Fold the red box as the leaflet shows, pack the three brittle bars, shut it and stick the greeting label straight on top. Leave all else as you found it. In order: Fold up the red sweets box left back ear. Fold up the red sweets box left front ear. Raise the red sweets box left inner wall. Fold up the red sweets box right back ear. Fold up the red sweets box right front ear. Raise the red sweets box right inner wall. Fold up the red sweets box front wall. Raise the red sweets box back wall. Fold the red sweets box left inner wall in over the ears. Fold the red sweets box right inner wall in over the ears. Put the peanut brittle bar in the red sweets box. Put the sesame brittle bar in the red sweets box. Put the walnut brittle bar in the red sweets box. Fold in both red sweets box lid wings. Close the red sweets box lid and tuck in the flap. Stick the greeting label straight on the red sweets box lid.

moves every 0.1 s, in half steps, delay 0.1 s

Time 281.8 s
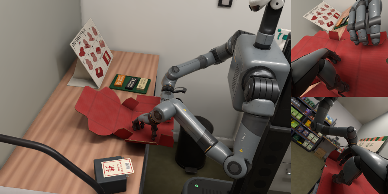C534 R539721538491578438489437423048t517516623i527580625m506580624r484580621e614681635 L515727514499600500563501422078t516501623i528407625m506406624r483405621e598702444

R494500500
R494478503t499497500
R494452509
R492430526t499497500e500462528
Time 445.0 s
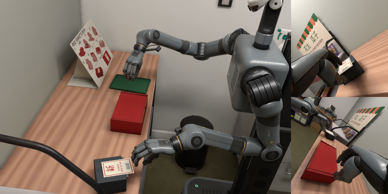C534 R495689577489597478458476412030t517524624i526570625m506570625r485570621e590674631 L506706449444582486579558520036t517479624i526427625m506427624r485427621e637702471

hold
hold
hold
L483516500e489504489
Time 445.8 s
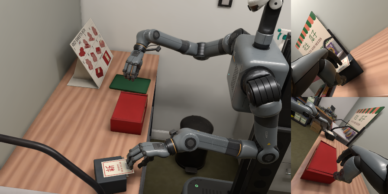C534 R495689577489597478458476412030t517524624i526570625m506570625r485570621e590674631 L501710449444582486579558520036t517479624i526427625m506427624r485427621e633704467

L476498493e477502458
L484500496e485502475
Le496500493
hold
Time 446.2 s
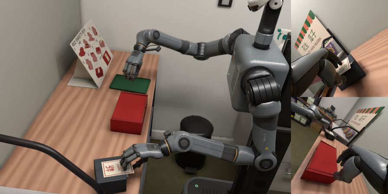C534 R495689577489597478458476412030t517524624i526570625m506570625r485570621e590674631 L496710447444582486579558520036t517479624i526427625m506427624r485427621e629704459

Lt500497500i500502500m500502500r500503500
Lt500495500i500504500m500504500r500505500
Li500504500m500504500r500505500
Lt500496500i500504500m500504500r500505500
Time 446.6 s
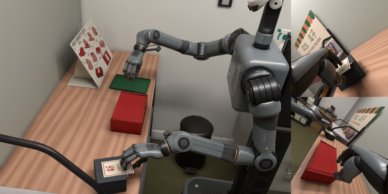C534 R495689577489597478458476412030t517524624i526570625m506570625r485570621e590673631 L496710447444582486579558520032t517477624i526429625m506428624r485430621e629704459

Lt500496500i500504500m500504500r500505500
Lt500496500i500504500m500504500r500505500
Lt500496500i500504500m500504500r500505500
Lt500496500i500504500m500504500r500505500
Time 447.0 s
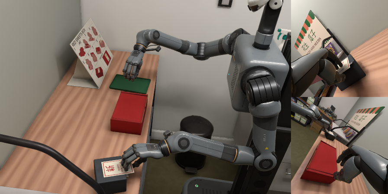C534 R495689577489597478458476412030t517524624i526570625m506570625r485570621e590673631 L496710447444582486579558520022t517472624i525434625m506434624r486436621e629704459

Lt500496500i500505500m500504500r500505500
Lt500496500i500505500m500504500r500506500
Lt500496500i500505500m500504500r501506500
Lt500496500i500505500m500504500r501506500
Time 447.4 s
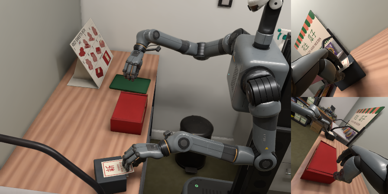C534 R495689577489597478458476412030t517524624i526570625m506570625r485570621e590673631 L496710447444582486579558520013t517468624i525439625m506438624r486441621e629704459

Lt500495500i500500499m500499500r500501499
Lt500498500i500501500m500501500r500502499
Lt501492497i500505498m500502499r500503499
L500500500t501493498r500502499e503500491
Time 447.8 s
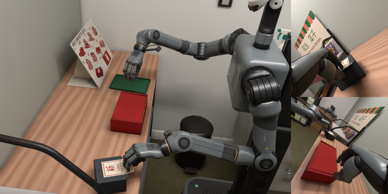C534 R495689577489597478458476412030t517524624i526570625m506570625r485570621e590673631 L496710447444582486579558520009t517465624i525441625m506440624r487444621e629704459

L503500500t501493498m500503499r500502499e504498484
L506500500r500503499e507496482
L507498501t500496499i500505499e507494482
L507498501t500497499e507494482
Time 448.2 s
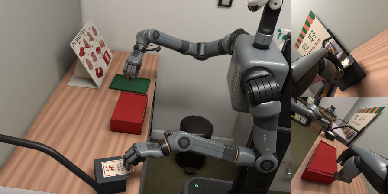C534 R495689577489597478458476412030t517524624i526570625m506570625r485570621e590674631 L496709447444581486579558519004t517462623i524442624m506441624r487444621e629704456

L509498503t500497499m500503499e507494482
L509496503t500496498i499506498r500504498e507494482
L509496503t500495498i499507498e505494483
L511494503t501494498i499508497m500504498e507496490
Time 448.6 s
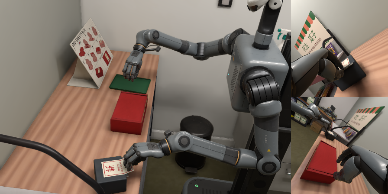C534 R495689577489597478458476412030t517524624i526570625m506570625r485570621e590673631 L496709447444582485579558519003t517461623i524442625m506441624r487445622e630703452

Lt501493498i499508497m500503499e507498496
Lt501491498r500502499
L500502500t501491497
Lt501490497i499507498m500502500
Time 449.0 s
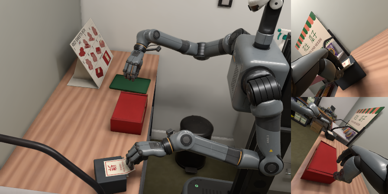C534 R495689577489597478458476412030t517524624i526570625m506570625r485570621e590674631 L498708448444582486579558520000t517460623i524445624m506444623r487446620e631702451

Lt502489496i499508497m500503499
L500500500t502488496i499509497
L494486500t502487495i499510497m500504499
L490470499t502486494i499510496r500503499
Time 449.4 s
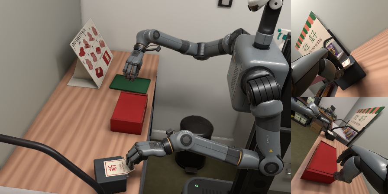C534 R495689577489597478458476412030t517524624i526570625m506570625r485570621e590674631 L498708448444582486579558520000t517460623i524445624m506444624r487446620e631702451

L489456497t502485494i499511495m500504498
L487444496t502484494i499512495m500505498r500501500
L490432496
L494422500499500501500t503484493i499512495m500506497e464496468
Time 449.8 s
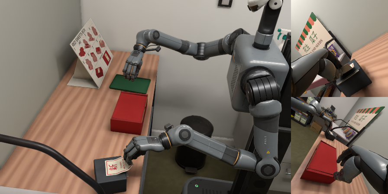C534 R495689577489597478458476412030t517524624i526570625m506570625r485570621e590674631 L495699447444582486579558520000t516458622i524447624m506445624r487449620e626702447

L504416510499508507500t503483493i499513495m500507497r500501500e478490465
L510416524499516513500t503482492i499514494m500508496e491488469
L508438555500518514500e494498492
L501468585500518514500t504480491i499515493r500501500e493508516
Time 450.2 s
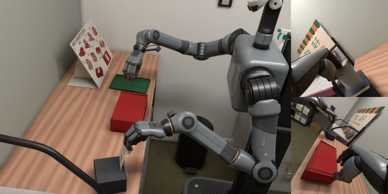C534 R495689577489597478458476412030t517524624i526570625m506570625r485570621e590674631 L495684448441580488578560516000t516458622i524447624m506445624r487449620e621700440

L493492599499518516500t504479490m500508496e495514531
L489504601499520516500t504478490i499516492r500502499
L489506601500520514500
L490506599500518514500t504476489i499517492m500509496
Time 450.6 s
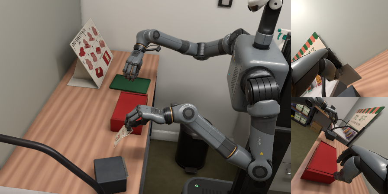C534 R495689577489597478458476412030t517524624i526570625m506570625r485570621e590674631 L494678470430571497571570504000t516457622i524447624m506445624r487450620e619703445

L492508601500518514500
L490508602500518514500t505475487i499518491m500510495e489510537
L487504602500514511500e473506519
L489504601500510508500t505473486i498519490m500511494e459504511
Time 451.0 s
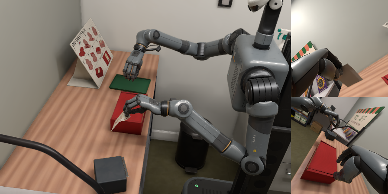C534 R495689577489597479458476412030t517524624i526570625m506570625r485570621e590674631 L492679490424565506564576496000t516457622i524447624m506445624r487451619e617706455

L489502601502506507500e451504513
L487502602502502507500t506472485i498521489r500501500e437502511
L489500603e430498515
L487500602501502504500t506470484m500512494e424494515
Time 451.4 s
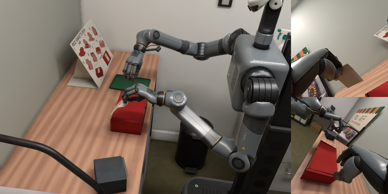C534 R495689577489597479458476412030t517524624i526570625m506570625r485570621e590674631 L490679513420559510559580492000t516457622i524447624m506445624r487451619e606706458

L487500602501502504500e417488517
L493504599501500504500e418484521
L507522590501500504500e439484519
L521542576500502506500e466490515
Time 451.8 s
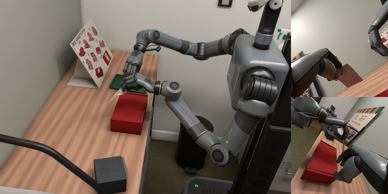C534 R495689577489597479458476412030t517524624i526570625m506570625r485570621e590674631 L487680538418556510556583493000t516457622i524447624m506445624r487452619e588704463

L536548540i498522488m500513493r500501500
L545544508
L547544492
L542544491
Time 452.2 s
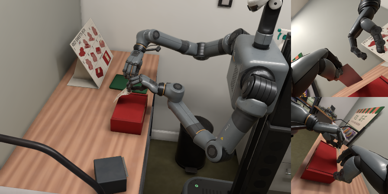C534 R495689577489597478458476412030t517524624i526570625m506570625r485570621e590674631 L494689548416554511553584492000t516457622i524447624m506445624r487453619e587704463

L532542495t507470484r500501500
L521534498
L516528498
L511520497r500502499
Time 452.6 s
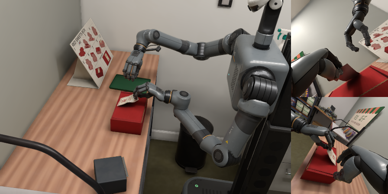C534 R495689577489597478458476412030t517524624i526570625m506570625r485570621e590674631 L501697547416554511553584492000t516457622i524447624m506445624r487453619e592705459

L507512498
hold
hold
hold
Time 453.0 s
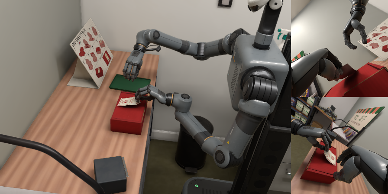C534 R495689577489597478458476412030t517524624i526570625m506570625r485570621e590674631 L503701547416554511553584492000t516457622i524447624m506445624r488455618e593705458

L501500501500496500500
L504498504500492500500
L506500508500492500500
L506500508500494500500
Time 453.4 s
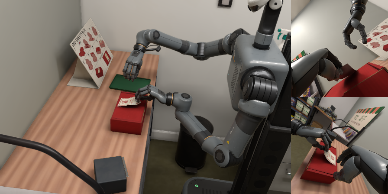C534 R495689577489597478458476412030t517524624i526570625m506570625r485570621e590674631 L503701547416554509554584494000t516457622i524447624m506445624r488455618e594705460

L503498503500496500500
L500498500
hold
L500500500
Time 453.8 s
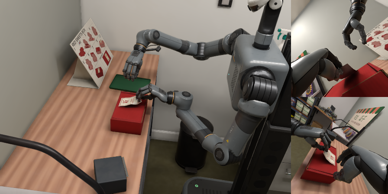C534 R495689577489597478458476412030t517524624i526570625m506570625r485570621e590674631 L504701548416554506554584496000t516457622i524447624m506445624r488455618e594706463

R500500497
R495504482504492496500 L500500503500498500500
R491506461510486493500 L501502504500496500500
R485512441511484491500 L500506503
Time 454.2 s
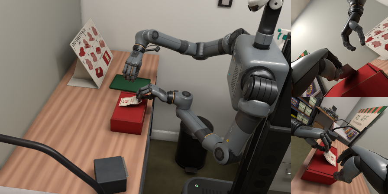C534 R494690574492598480461479410030t517524624i526570625m506570625r485570621e588673630 L504701549416554505554584496000t516457622i524447624m506445624r488455618e594706463

R483516431511482491500 L500510500
R483516425511482491500 L501512499t507471484m500514492
R483516428511482491500 L504514499
R485526432511482491500 L503512500
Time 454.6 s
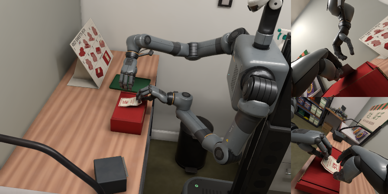C534 R491693559501599488473489404030t517524624i526570625m506570625r485570621e576670622 L504703549416554504554584497000t516457622i524447624m506445624r488455618e594706464

R486536442510484493500 L500510500
R491538466506490494500 L500508500
R497536489503494497500
R503536500
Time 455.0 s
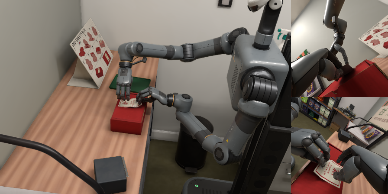C534 R489700550507600495482496402030t517524624i526570625m506570625r485570621e566668612 L504705548416554504554584497000t516457622i524447624m506445624r488455618e595706464

R504536501
R503530500 L497500500
R500520500t500498500i500502500m500502500r500502500
R500522500t500496500i500503500m500504500r500504500 L497500500
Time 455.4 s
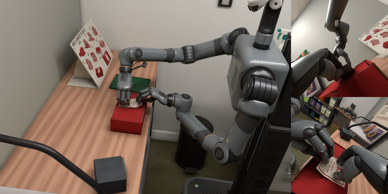C534 R489707550507600495483496402030t517524624i526570625m506570625r485570621e567670610 L504705549416554504554584496000t516457622i524447624m506445624r488455618e594706464

R500528500t500495500r500503500
R501528501 L497500500
R501528501t499495500m500502500
Rt499495501i500501500
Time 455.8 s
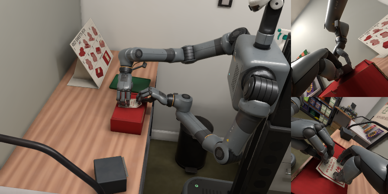C534 R489707549507600496483497402034t518522623i526573625m506572624r485573621e567670610 L504705549416554504554584496000t516457622i524448624m506445624r488455619e594706464

Rt499494501m500503501 Lt507471485i498522488
Rt498494501 Lt505478490i499517492m500510495
Lt502492497i500506497m500504498
Rt498494502 Lt500501500i500499500m500499500r500499500
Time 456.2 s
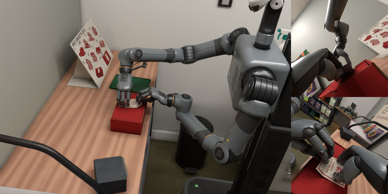C534 R489707549507600496483497402035t518522623i526573624m506573624r485573621e567670610 L504705549416554504554584496000t517457622i524447624m506445624r488454619e594706464

Rt498494502m500502501 Lt500501500i500499500m500499500r500498500
Rt499496501 Lt500501500i500498500m500498500r500498500
Rt499503500i500497500m500500501 Lt499501499i500497500m500497500r500497500
Rt500507499i500495499m500499500 Lt499505499i501494500m500494500r499492501
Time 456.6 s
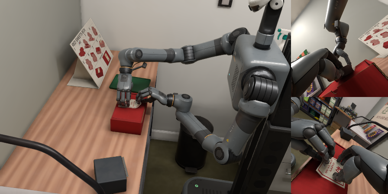C534 R489707549507600496483497402035t518521623i526573625m506573624r485573621e567670610 L504705549416554504554584497000t517461623i524446624m506443624r487452619e594706464

R500526506500500497500t500506499i500497499 Lt499507499i501493500r499488501
Rt500504500 Lt500506500r499490501
Rt499502500i500502501m500499501 Lt501503500r499493501
Rt499501500 Lr500496501
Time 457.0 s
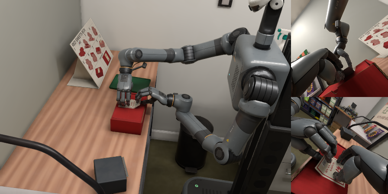C534 R489707549507600496483497401033t518523623i526570624m506574624r485573621e567670610 L504705548416554504554584497016t516471623i525439624m506438624r486440620e594706464

Rt499500500
Ri500501500 Lt502499500
R500524503t499500501
L496500501t502498500
Rt499499500 L496498501t502497500
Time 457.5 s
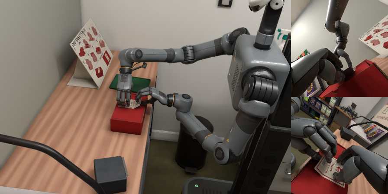C534 R489707549507600496483497401034t518522623i526572625m506573624r485573621e567670610 L504705548416554504554584497017t516472623i525438624m506438624r486438621e594706464

L497496503500500497500e494498497
L499496501500500486500t502497500e493498499
L500496500497500475500t502496500i500499501e493498504
Rt499501501 L506494500495500468500t501496500e493500507
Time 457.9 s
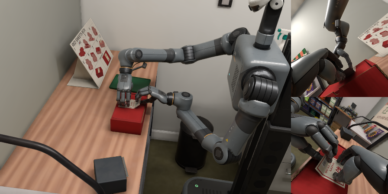C534 R489707549507600496483497401035t518521623i526572625m506573624r485573621e567670610 L504704548420560504559580496017t518471624i525438624m506438624r486438621e593705464

Rt499503500i500499500 L513492501495500465500e490500510
L523492500495500465500t499495499e490498510
Rt499501500 L534490499495500468500e489496506
L542490499497502480500t499497498e490496493
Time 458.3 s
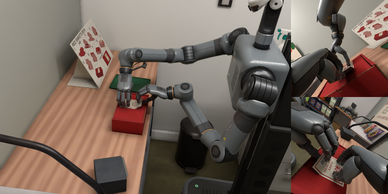C534 R489707549507600496483497401031t520524623i526571625m506572623r485573621e567670610 L508705548437578501578563494015t518469625i525437625m506438624r486438621e591705465

Rt496498501i500501500 L547490498500502492500e491496483
Rt496497501 L527498495t499501499e494498486
Lt499503500
Rt497496501m500502501
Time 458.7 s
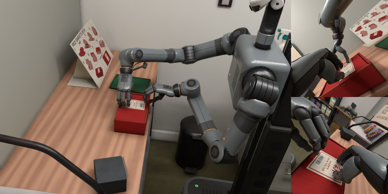C534 R489707549507600496483497402030t520525623i526572625m506571623r485573621e567670610 L516703547442581501581558493013t517467623i525437625m506438624r486438621e589704462

Lt500502501
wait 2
L494504500
L492506500
hold
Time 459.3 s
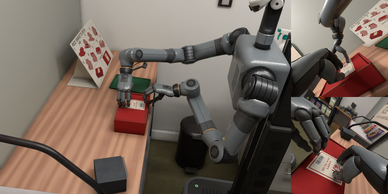C534 R489707549507600496483497402030t520525623i526572625m506571623r485573621e567670610 L515703547442581501581558493016t517469624i525437625m506438624r486438621e589704462

Ri500501500
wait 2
L502498477500500506500t500503500i500497500m500497500r500497500
R500520503 L512490450502502510500t500508500i501492500m500491500r499491500
R513500498499498499500 L520482428503504514500t500513500i501487500m500486500r499489500
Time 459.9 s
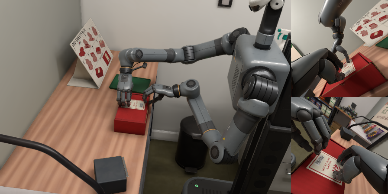C534 R489707549507600496483497402030t520525623i526573625m506571623r485573621e567670610 L515703546441581501581559493016t517470624i525437625m506438624r486437621e590704460

R525480494499496499500 L521478412503502514500t500516500i502484500m500483500r499488501e531478399
R532470492499496499500 L513474406502502513500t500515500i501486500m500486501r499486500e527466395
R540474494t500498500 L501470407503502514500m500491500r499489500e525456399
R556490493 L482468410503502514500e520448405
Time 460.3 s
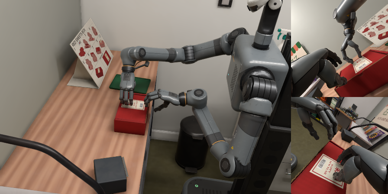C534 R492705549507600496484497401035t517522624i526573625m506573624r485573621e569671613 L519699530434575504575566493047t517484624i526421625m506421624r485424621e596700439

R565502493 L466470417502504513500e511444416
R545514496 L466476434502502513500r500499500e509450433
R520522500 L478484454502502513500
R506530500 L487492476
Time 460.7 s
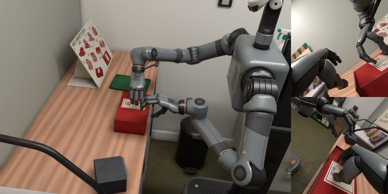C534 R505703547507600496485497401036t517521624i526573625m506573624r485573621e576675618 L514692511427568507567574492060t517491624i527416625m506415624r484415621e599688421

R500534500 L496500493500500503500
R500524500
R501512501t499500500
R500488500 L497502500
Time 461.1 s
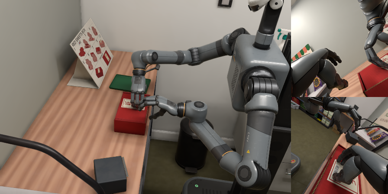C534 R506708547507600496485497401037t518520623i526573625m506573624r485573621e578676618 L512690506424564509564577492060t517492624i527416625m506415624r484415621e600685418

R499460501t500496500i500503500m500504500r500503500
R499444504t500491500i501509500m500509500r499509500
R503446511499504501500t500489500i501511500m500511500r499511500
R508448530496516504500
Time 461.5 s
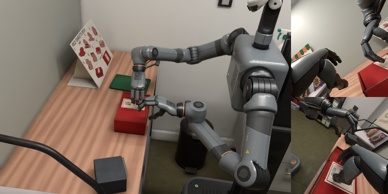C534 R506701547508600496485497401044t517517623i526577625m506577624r485577621e576674619 L511691506424564508564577492060t517492624i527416625m506415624r484415621e600685418

R509450548492526506500
R511464566490528507500
R514478575492530509500
R515486579492530509500
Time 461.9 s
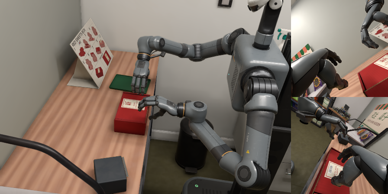C534 R507691557502599490469491405059t517509623i527585625m506585624r484585621e584674627 L512690506424564508564577492060t517492624i527416625m506415624r484415621e600685418

R515488579492528509500
R514490578492530509500
R514492575492530509500
R512492562492528509500
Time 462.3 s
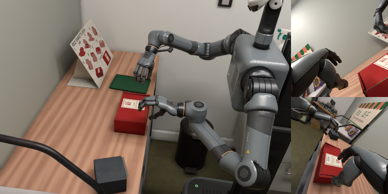C534 R510688572493599485452483414060t517509623i527585625m506585624r484585621e601675636 L512690506424564508564577492060t517492624i527416625m506415624r484415621e600685418

R509494545492526509500e560504513 L500500500
R505498521494518506500
R500500506
hold
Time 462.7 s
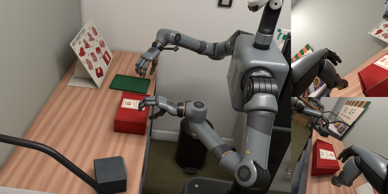C534 R512686584483597481436474428060t517509623i527585625m506585624r484585621e614676638 L512690506424564508564577492060t517492624i527416625m506415624r484415621e600685418

hold
hold
R503500500
L503498500
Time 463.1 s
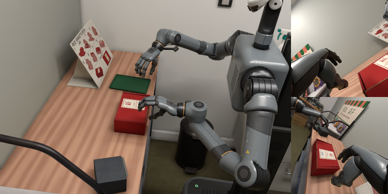C534 R512686584482597481436474428060t517509623i527585625m506585624r484585621e614676638 L512690506424564508564577492060t517492624i527416625m506415624r484415621e600685418

L506498500
L506498500
hold
hold
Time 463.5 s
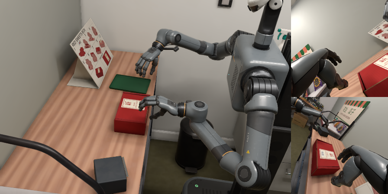C534 R512686584482597481436474428060t517509623i527585625m506585624r484585621e614676638 L513690506424564508564577492060t517492624i527416625m506415624r484415621e600685418

hold
hold
hold
hold
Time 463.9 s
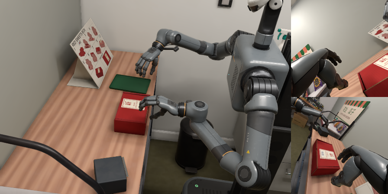C534 R512686584482597481436474428060t517509623i527585625m506585624r484585621e614676638 L513690506424564508564577492060t517492624i527416625m506415624r484415621e600685418

hold
hold
hold
